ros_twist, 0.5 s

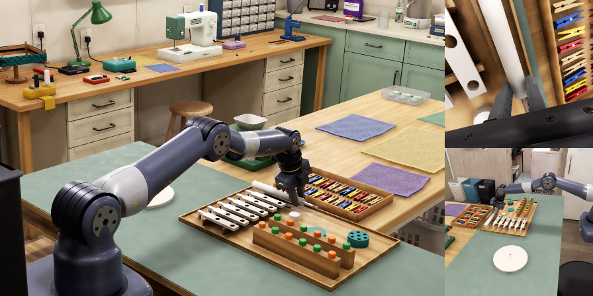R 832 2 41, 38 -1 -92, 92 -1 38, 23. Base. Camera -696 -1015 869, 71 61 -35, 66 -75 4

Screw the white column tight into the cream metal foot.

twist: {linear: {x: -0.099, y: 0.115, z: 0.188}, angular: {x: -0.85, y: -0.13, z: 0.09}}
gripper: {position: 0.000}
cmd_vel: {linear: {x: 0.000, y: 0.000}, angular: {z: 0.000}}
